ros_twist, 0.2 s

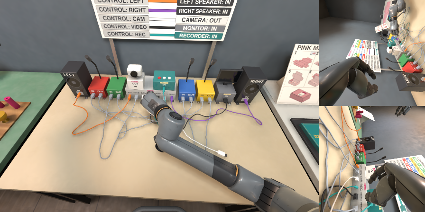R 561 27 110, 75 -14 -65, 46 81 36, 13, tips 16 26 124, 25 67 124, 6 43 73, -13 40 65. L 564 527 384, 75 -4 -66, -19 94 -28, 5, tips 17 -31 123, 25 -62 125, 6 -44 75, -13 -40 67. Base. Head 0 50. Camera 127 1 600, 64 0 -77, 0 -100 0

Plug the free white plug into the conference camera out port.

right_twist: {linear: {x: -0.131, y: -0.194, z: 0.023}, angular: {x: -0.03, y: 0.05, z: -0.69}}
right_gripper: {position: 0.013}
right_thumb: {thumb_x: 0.000, thumb_y: 0.000, thumb_z: 0.000}
right_index: {index_x: 0.000, index_y: 0.000, index_z: 0.000}
right_middle: {middle_x: 0.000, middle_y: 0.000, middle_z: 0.000}
right_ring: {ring_x: 0.001, ring_y: 0.002, ring_z: 0.005}
left_twist: {linear: {x: 0.002, y: 0.004, z: 0.002}, angular: {x: 0.00, y: 0.00, z: 0.00}}
left_gripper: {position: 0.005}
left_thumb: {thumb_x: 0.000, thumb_y: 0.000, thumb_z: 0.000}
left_index: {index_x: 0.000, index_y: 0.000, index_z: 0.000}
left_middle: {middle_x: 0.000, middle_y: 0.000, middle_z: 0.000}
left_ring: {ring_x: 0.000, ring_y: 0.000, ring_z: 0.000}
cmd_vel: {linear: {x: 0.000, y: 0.000}, angular: {z: 0.00}}
head: {pan: 0.00, tilt: 0.00}
